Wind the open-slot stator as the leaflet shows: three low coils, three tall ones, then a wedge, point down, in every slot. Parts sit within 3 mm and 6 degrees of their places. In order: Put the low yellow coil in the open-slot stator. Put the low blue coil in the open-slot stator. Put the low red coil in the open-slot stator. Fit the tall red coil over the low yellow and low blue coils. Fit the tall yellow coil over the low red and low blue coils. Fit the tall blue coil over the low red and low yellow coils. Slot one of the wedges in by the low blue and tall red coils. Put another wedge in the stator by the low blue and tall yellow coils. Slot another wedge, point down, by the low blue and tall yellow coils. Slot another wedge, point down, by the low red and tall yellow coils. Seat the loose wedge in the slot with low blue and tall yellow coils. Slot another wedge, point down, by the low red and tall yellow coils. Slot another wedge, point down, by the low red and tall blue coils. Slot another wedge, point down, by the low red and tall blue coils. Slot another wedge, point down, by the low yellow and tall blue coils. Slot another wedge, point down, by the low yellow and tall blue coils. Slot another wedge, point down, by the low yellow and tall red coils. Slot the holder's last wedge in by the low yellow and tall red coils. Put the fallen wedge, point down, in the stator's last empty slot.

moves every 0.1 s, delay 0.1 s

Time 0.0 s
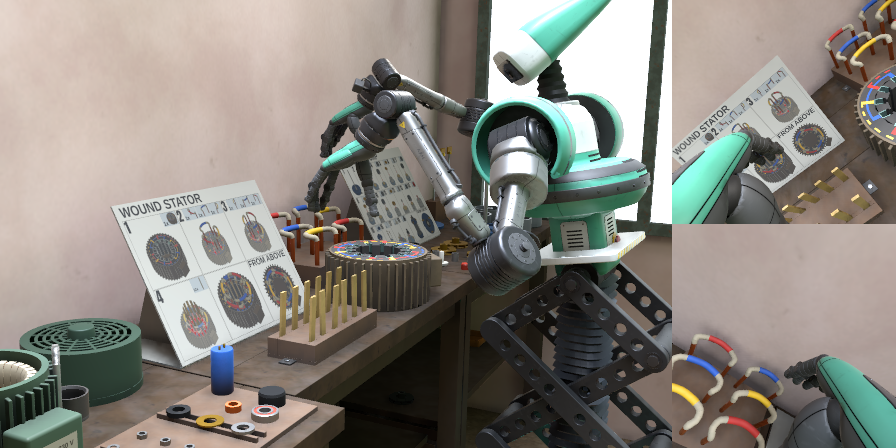C511 R504556758500600500415500552096t515488623i521606624m504606625r487607622l472604602e591536792 L506568632500600501586501448096t515512623i521394624m504394625r487393622l472396602e572583590

hold
Lm500502500
Li498500500m500519499r500511501l500502501
Li496500500m500544485r500542494l502524507
Li495500500m502554462r502563467l506554496
Lm502539457r503549448l507560468
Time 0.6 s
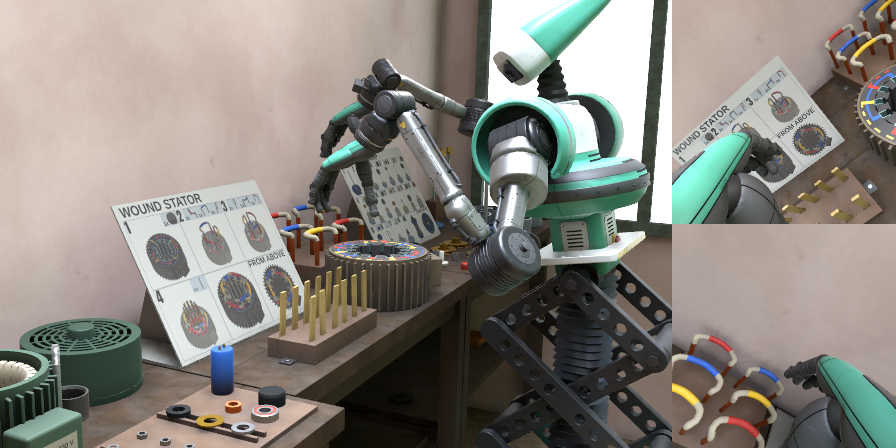C511 R504556758500600500415500552096t515488623i521606624m504606625r487607622l472604602e591536792 L506568632500600501586501448085t515512623i518395624m504430616r487425619l473412608e572583590

Li498500500m502516470l505537455
Ll501510466
Lm500501494
Lm500500496r500500498l500498495
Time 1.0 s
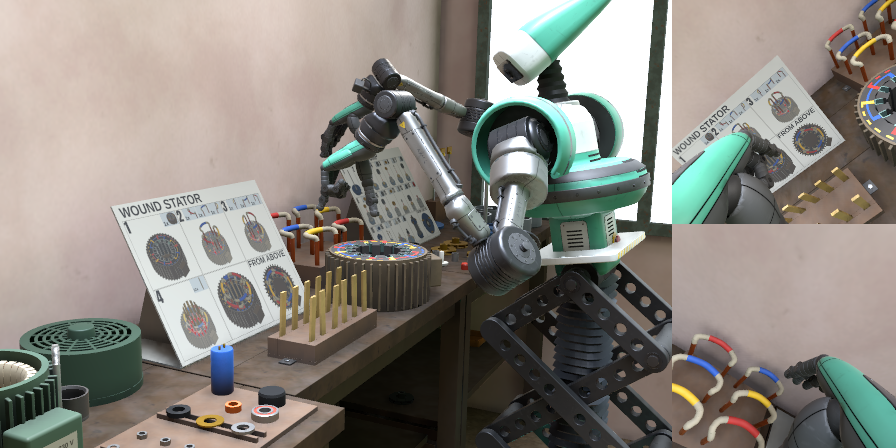C511 R504556758500600500415500552096t515488623i521606624m504606625r487607622l472604602e591536792 L506568632500600501586501448072t515512623i515395624m506456578r490460571l479462564e572583590

Rm500498500 Lr500499496l501499497
Ri498500500m500481499r500489501l500498501
Ri496500500m500456485r500458494l502476507 Lr500500498l500500499
Ri495500500m502446462r502437467l506446496 Lr500500499
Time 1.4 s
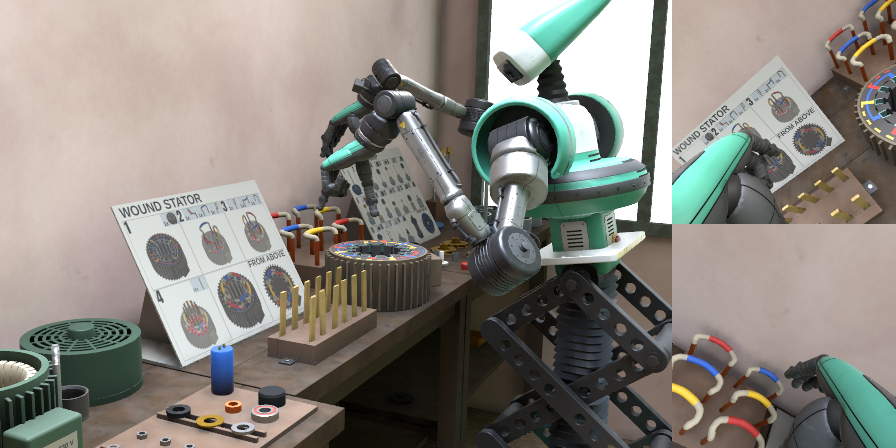C511 R504556758500600500415500552096t515488623i520606624m504593625r487598623l472602604e591536792 L506568632500600501586501448072t515512623i515394624m506456575r490460567l479461560e572583590

Rm502461457r503451448l507440468
Ri498500500m502484470l505463455
Rl501490466
Rm500499494
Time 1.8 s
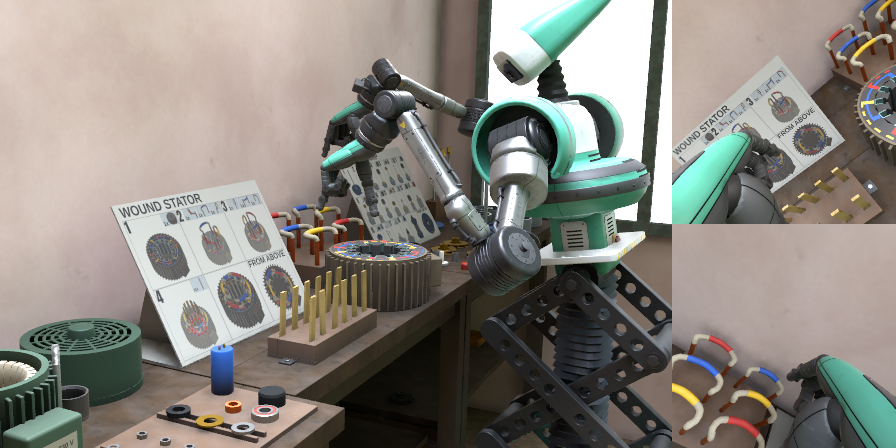C511 R504556758500600500415500552071t515488623i516605624m506544579r490539572l479537569e591536792 L506568632500600501586501448072t515512623i515394624m506456575r490460566l479461560e572583590

Rm500500496r500500498l500502495
R500501500r500501496l501501497 L500501500
Rr500501496e502497499 Le506497501
Rr500500498l500500499e504493499 Le510493501
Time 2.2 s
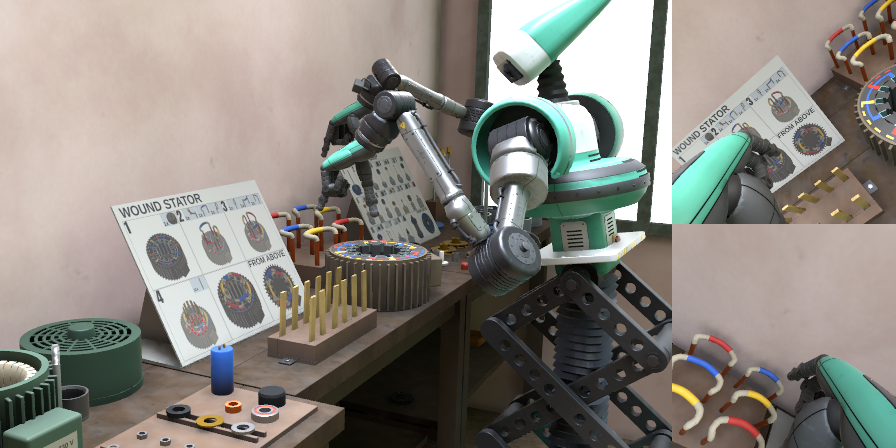C511 R504556758500600500414500552072t515488623i515606624m506544575r490540568l479539560e591536792 L506568632500600501586501448072t515512623i515394624m506456575r490460566l479461560e572583590

Rr500500499e506489498 Le512490501
R501501500e505491499 Le512492501
R500499500e504493499 L501499500e508493501
hold
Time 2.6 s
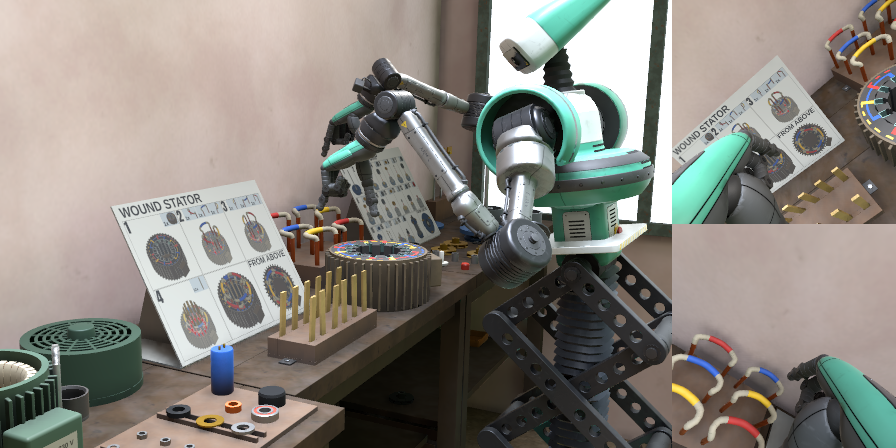C511 R504556758500600500414500552072t515488623i515606624m506544575r490540566l479539560e593532792 L506568632500600501586501448072t515512623i515394624m506456575r490460566l479461560e576580590

hold
hold
L500499500
hold
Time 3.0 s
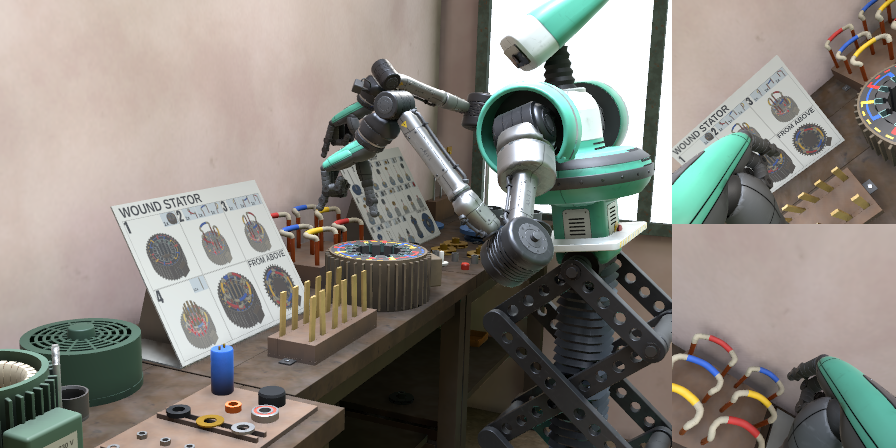C511 R504556758501600500415500552072t515488623i515606624m506544575r490540566l479539560e594531791 L506568632500600501586501448072t515512623i515394624m506456575r490460566l479461560e577579590

hold
B499505501
B498514503
B497525506
B495534508
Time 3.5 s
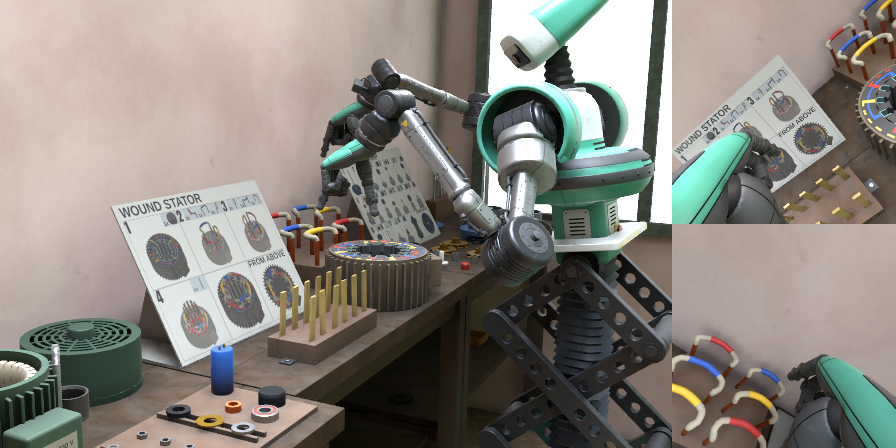C511 R503556757500600500414500552072t515488623i515606624m506544575r490540566l479539560e592531789 L505567631500600501586501449072t515512623i515394624m506456575r490460566l479461560e577579588

B494542509
B493546510
B493548511
B493547511
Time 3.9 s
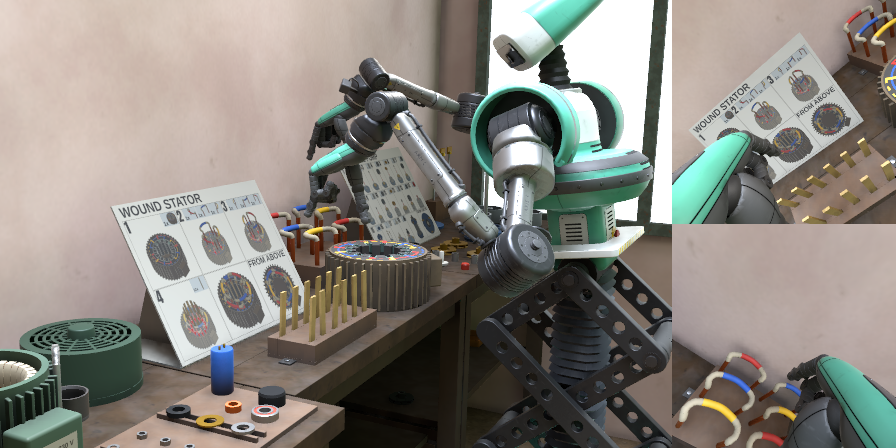C511 R495556737500600500413500549072t515488623i515606624m506544575r490540566l479539560e583531773 L500568611500600501587501451072t515512623i515394624m506456575r490460566l479461560e573579571

B494543510
B494536508
B496527506
B498517504
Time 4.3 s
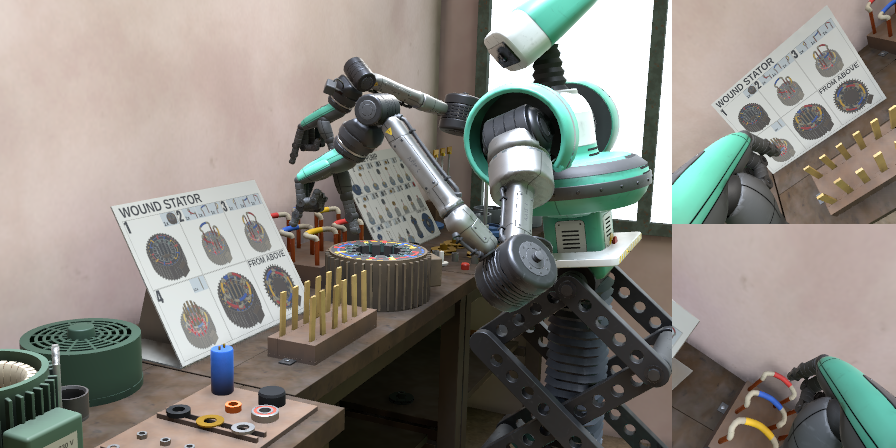C511 R487556716501600500412500547072t515488623i515606624m506544575r490540566l479539560e574531755 L495568591500600501589501453072t515512623i515394624m506456575r490460566l479461560e569579553

hold
hold
hold
hold
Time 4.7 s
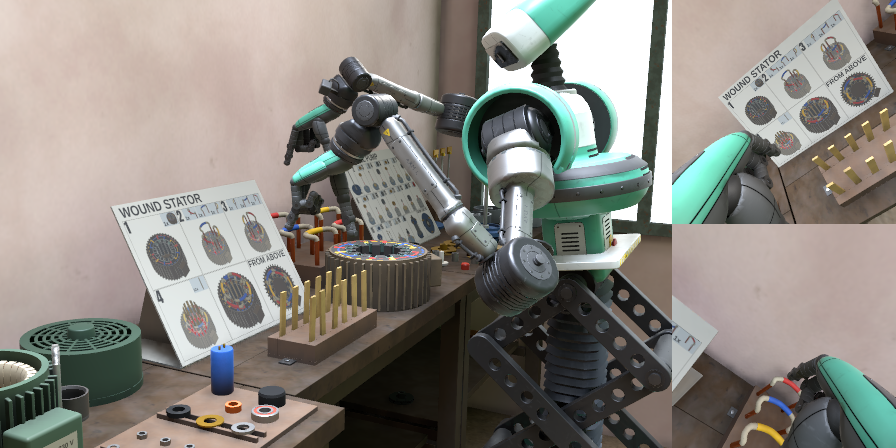C511 R485556712501600500411500546072t515488623i515606624m506544575r490540566l479539560e572531751 L494568586500600501589501454072t515512623i515394624m506456575r490460566l479461560e569579549

hold
hold
hold
hold
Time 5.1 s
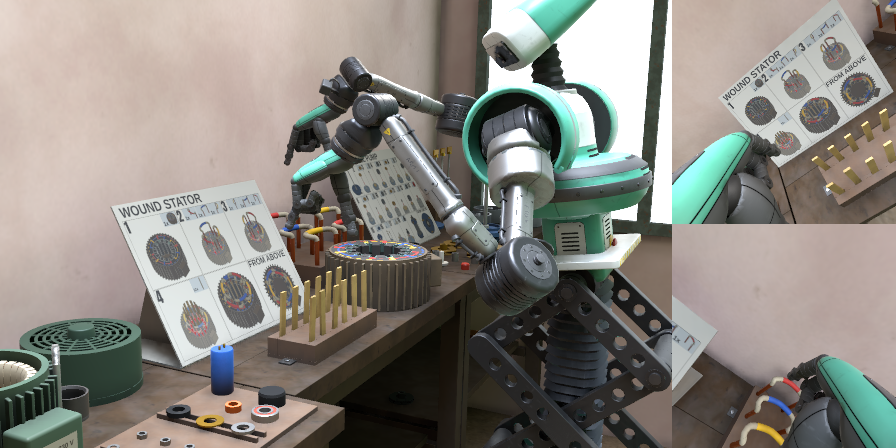C511 R485556712500600500411500546072t515488623i515606624m506544575r490540566l479539560e572531751 L494568586500600501589501454072t515512623i515394624m506456575r490460566l479461560e569579549

hold
R500500499499500500500
R501502496498499500500
R502504494496498499500e502500502
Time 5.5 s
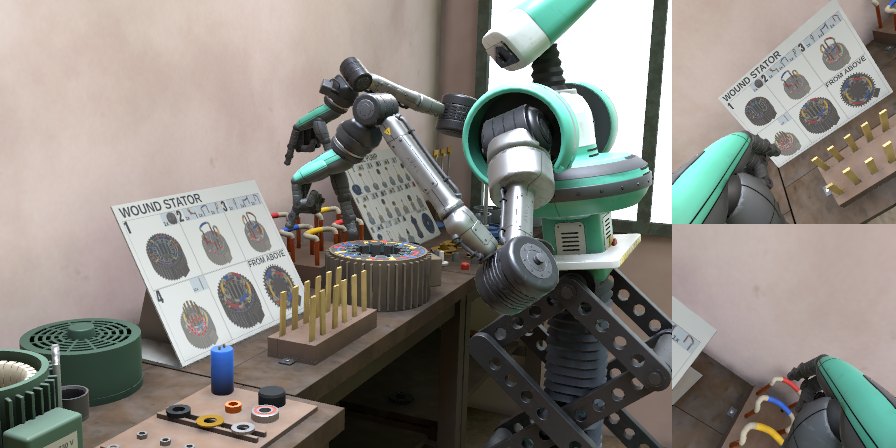C511 R485556712500600500411501546072t515488623i515606624m506544575r490540566l479539560e572531751 L495568586500600501589501454072t515512623i515394624m506456575r490460566l479461560e569579549

R503505492494497499500e504499504
R503506490491496498500e503499504
R504508486489495498500e505501506
R505508483487494498500e506501507
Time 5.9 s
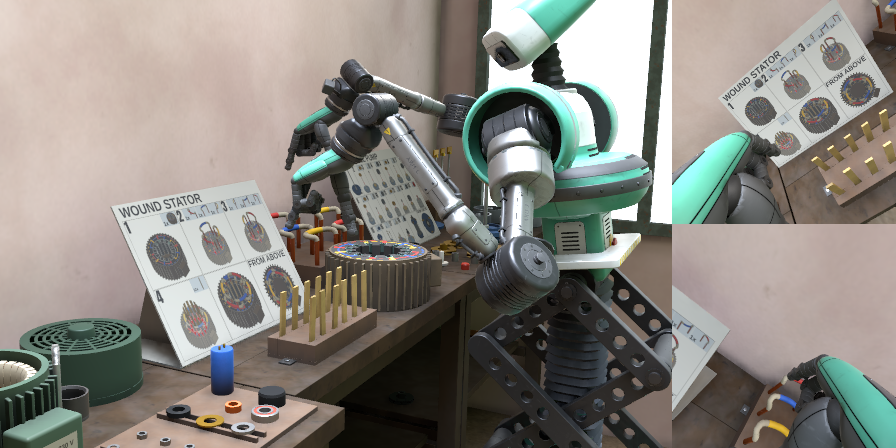C511 R486558708502600492410506542072t515488623i515606624m506544575r490540566l479539560e573531752 L495568586500600501589501454072t515512623i515394624m506456575r490460566l479461560e569579549

R507507481485494498500e508501508
R510507478482495497500e508502508
R511505476479495497500e509502509
R512503475477496497500e510502510
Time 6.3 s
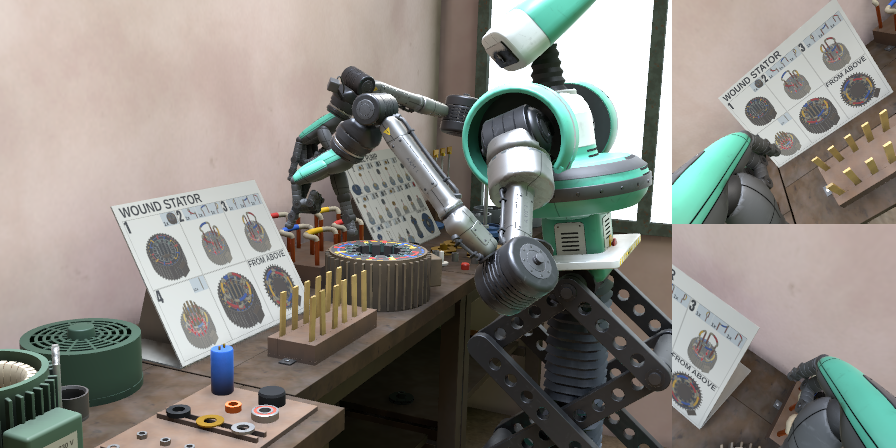C511 R489562699507596471407517533072t515488623i515606624m506544575r490540566l479539560e576532755 L495568586500600501589501454072t515512623i515394624m506456575r490460566l479461560e569579549

R513500473475497496500e511502510
R514495473472498495500e513502511
R514490474469500495500e513502511
R513485477467502494500e515503512
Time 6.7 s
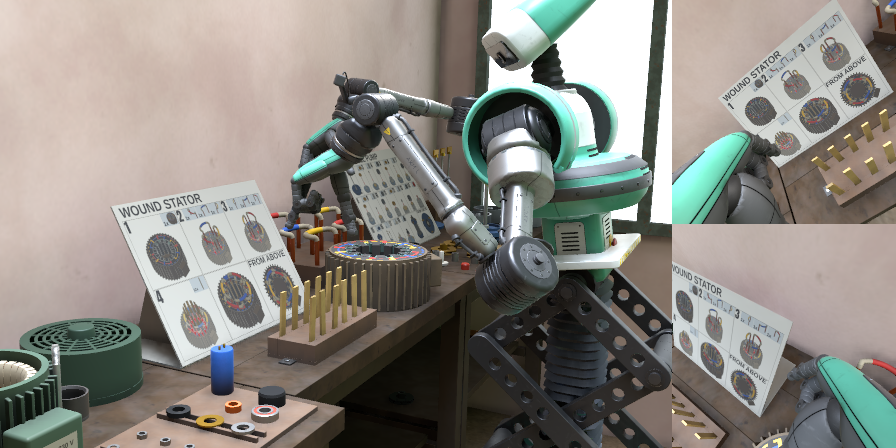C511 R494561687514580441407531520072t515488623i515606624m506544575r490540566l479539560e580532759 L494568586500600501589501454072t515512623i515394624m506456575r490460566l479461560e569579549

R511479481465505494500e517503513
R508474486464508493500e518502513
R503470493463511492500e517503512
R498467501461513490500e519503512
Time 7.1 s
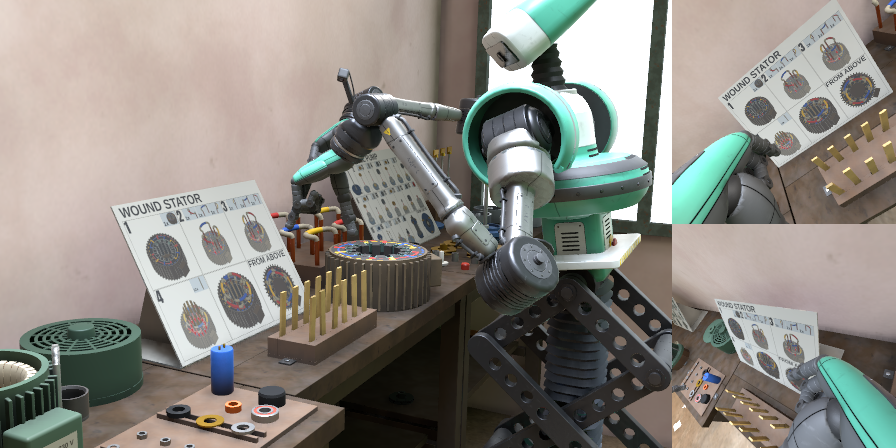C511 R499552678514542410411545507072t515488623i515606624m506544575r490540566l479539560e586533764 L495568586500600501589501454072t515512623i515394624m506456575r490460566l479461560e569579549

R493467512460517489500e519503511
R487469523460520488500e521503511
R483474535461524486500e522504511
R479481547461527484500e521504510
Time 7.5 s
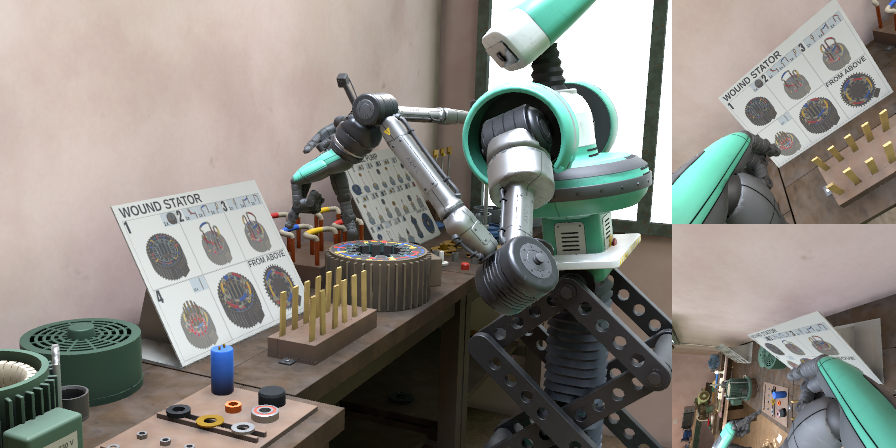C511 R496536681494488401420560498072t515488623i515606624m506544575r490540566l479539560e594534769 L495568586500600501589501454072t515512623i515394624m506456575r490460566l479461560e569579549

R477490558462529482500e523504510
R476499569463531480500e521503508
R478507579463533478500
R482515586463535477500e521502507
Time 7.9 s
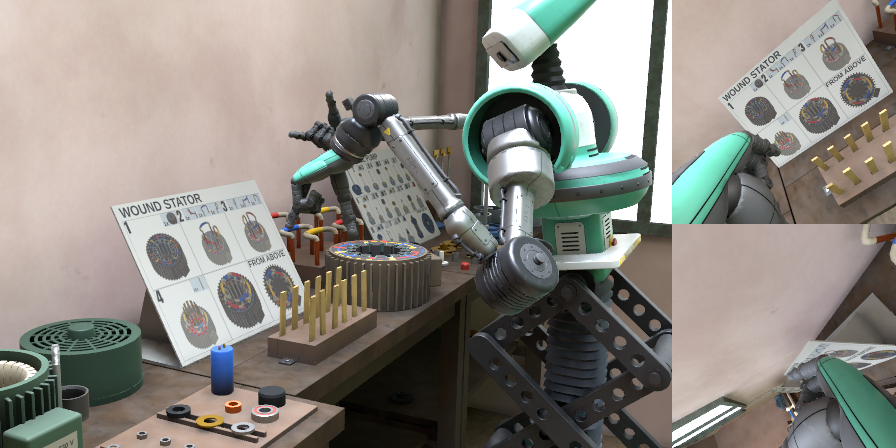C511 R484530705449448431435575491072t515488623i515606624m506544575r490540566l479539560e603535773 L495568586500600501589501454072t515512623i515394624m506456575r490460566l479461560e569579549

R489521591463535477500e520502506
R496527592462535477500
R504528591462535478500e516499504
R513530586461534479500e514500503
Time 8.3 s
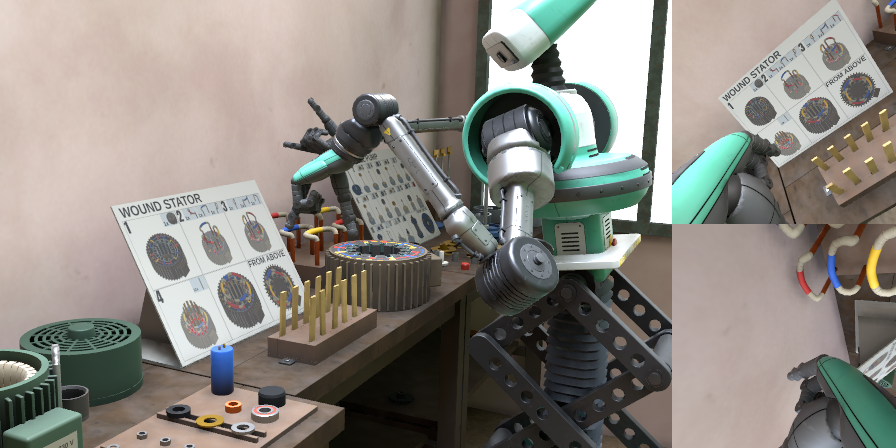C511 R478538744413452495454585475072t515488623i515606624m506544575r490540566l479539560e611535775 L495568586500600501589501454072t515512623i515394624m506456575r490460566l479461560e569579549

R521531578460533480500e512500502
R527529568460532482500e512499502
R533529554460529482500e512498502
R536528541460526483500e511499502
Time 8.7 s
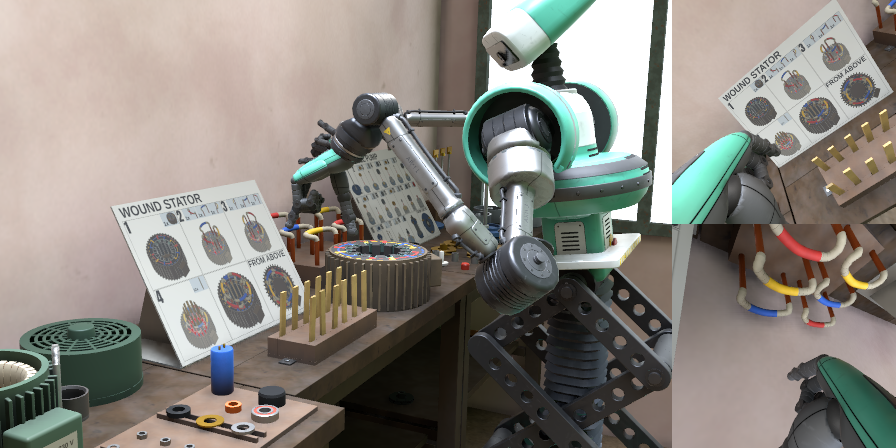C511 R485552779416492554460576449072t515488623i515606624m506544575r490540566l479539560e616535776 L495568586500600501589501454072t515512623i515394624m506456575r490460566l479461560e569579549

R537523529461523484500
R538520518462521485500
R537513508463518486500
R535508499464515487500
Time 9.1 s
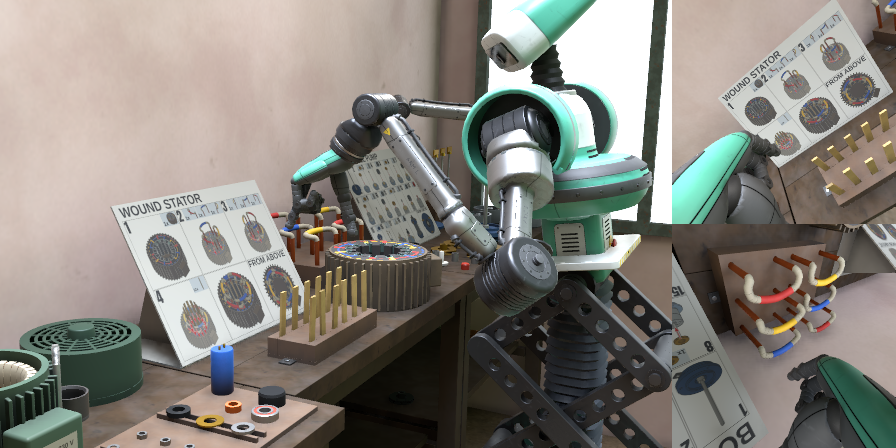C511 R502565793443545568454551427072t515488623i515606624m506544575r490540566l479539560e621535777 L495568587500600501589501454072t515512623i515394624m506456575r490460566l479461560e568579549

R533503493466512488500
R530497489468510489500
R528492486469508490500
R526488485471506491500
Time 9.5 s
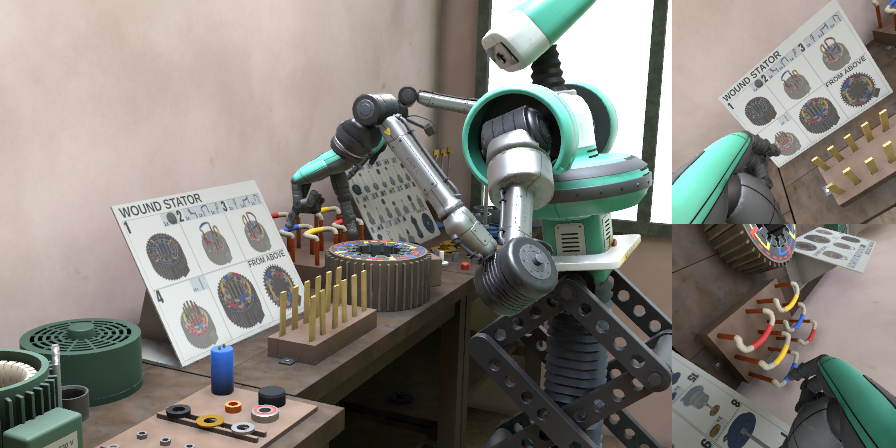C511 R517568790465582545446521419072t515488623i515606624m506544575r490540566l479539560e625534777 L495568586500600501589501454072t515512623i515394624m506456575r490460566l479461560e568579549

R523485485473504493500
R521482486476502494500
R519481488478501495500
R517480489481500497500
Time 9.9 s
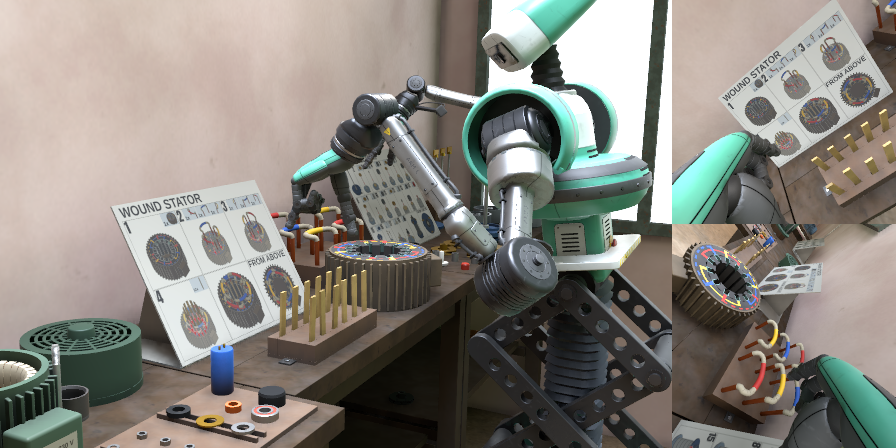C511 R527563783477597512441495419072t515488623i515606624m506544575r490540566l479539560e628534777 L495568586500600501589501454072t515512623i515394624m506456575r490460566l479461560e568579549

R515482491483499497500
R513483492486499498500
R511486494488499498500
R509488495491499499500
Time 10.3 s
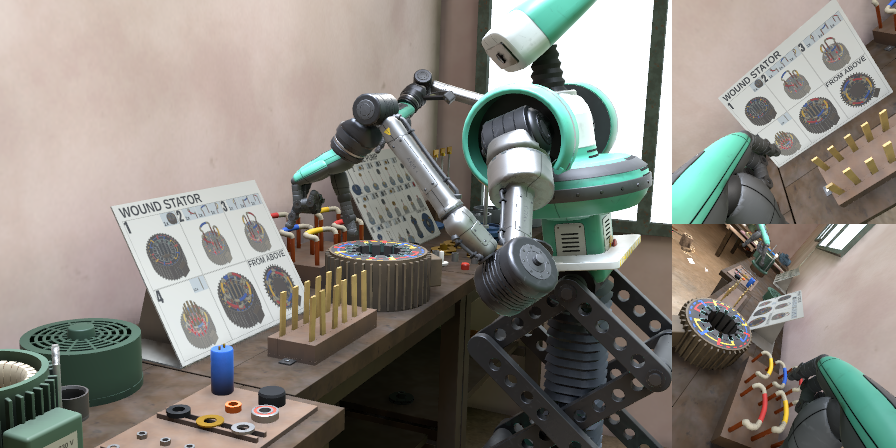C511 R534556778481597488441478422072t515488623i515606624m506544575r490540566l479539560e630534777 L495568586500600501589501454072t515512623i515394624m506456575r490460566l479461560e568579549

R507491496493499499500
R504494498496499499500
R502497499
R500498499499500500500
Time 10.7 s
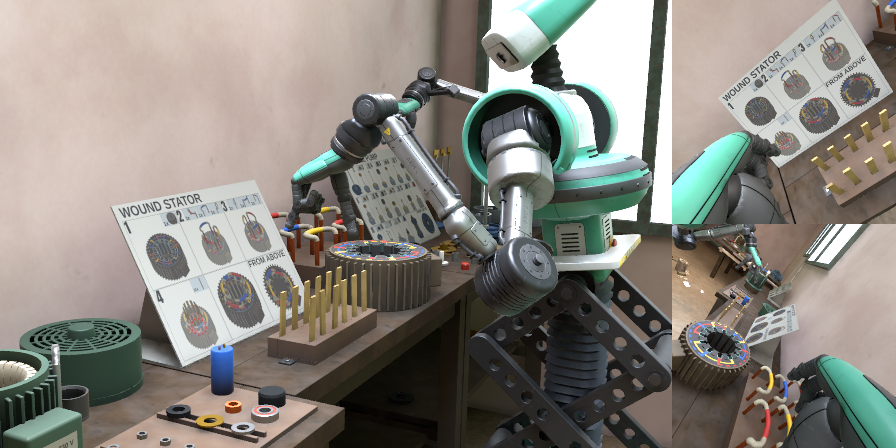C511 R537552776482596477442471424072t515488623i515606624m506544575r490540566l479539560e631534777 L495568586500600501589501454072t515512623i515394624m506456575r490460566l479461560e568579549

hold
hold
hold
hold
Le496506508
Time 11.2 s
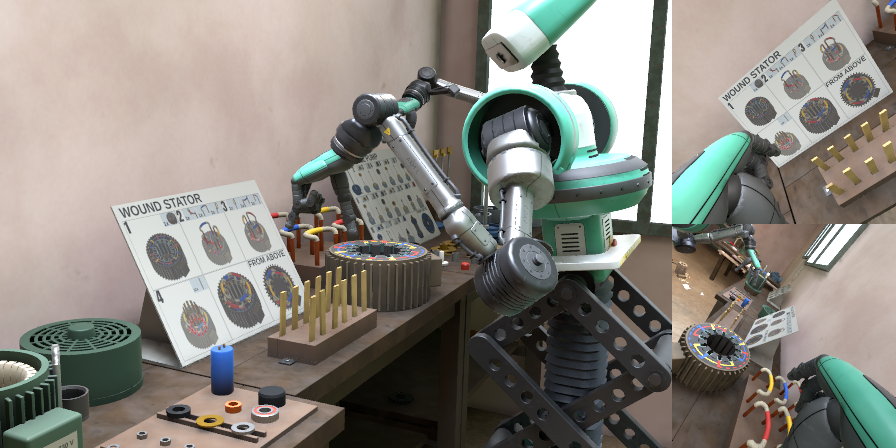C511 R537551776482596476442470424072t515488623i515606624m506544575r490540566l479539560e631534777 L495568586500600501589501454072t515512623i515394624m506456575r490460566l479461560e568579549

Le492511513
Rt500503501i500498501 L500500501t500497501i500502501e490512513
Rt500508502i500492502 L500501503t500492502i500508502e493508508
R500500500501500500500t500511501i500488501 L499501509t500489501i500512501
